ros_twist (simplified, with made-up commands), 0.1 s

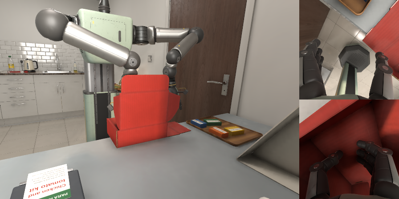R 472 -21 839, 0 0 -100, -90 44 0, 32, tips 0 -24 143, 23 26 145, 0 26 145, -23 25 145. L 373 297 872, 5 14 -99, 50 -86 -9, 126, tips 0 76 145, 23 -74 146, 0 -74 147, -23 -74 146. Base. Camera 1075 -290 1146, -83 50 -22, 51 86 3

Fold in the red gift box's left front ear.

right_twist: {linear: {x: 0.000, y: 0.000, z: 0.000}, angular: {x: 0.00, y: 0.00, z: 0.00}}
right_gripper: {position: 0.038}
right_thumb: {thumb_x: 0.000, thumb_y: 0.000, thumb_z: 0.000}
right_index: {index_x: 0.000, index_y: 0.000, index_z: 0.000}
right_middle: {middle_x: 0.000, middle_y: 0.000, middle_z: 0.000}
right_ring: {ring_x: 0.000, ring_y: 0.000, ring_z: 0.000}
left_twist: {linear: {x: -0.168, y: -0.022, z: -0.039}, angular: {x: 0.14, y: -0.44, z: -0.35}}
left_gripper: {position: 0.126}
left_thumb: {thumb_x: 0.000, thumb_y: 0.000, thumb_z: 0.000}
left_index: {index_x: 0.000, index_y: 0.000, index_z: 0.000}
left_middle: {middle_x: 0.000, middle_y: 0.000, middle_z: 0.000}
left_ring: {ring_x: 0.000, ring_y: 0.000, ring_z: 0.000}
cmd_vel: {linear: {x: 0.000, y: 0.000}, angular: {z: 0.00}}
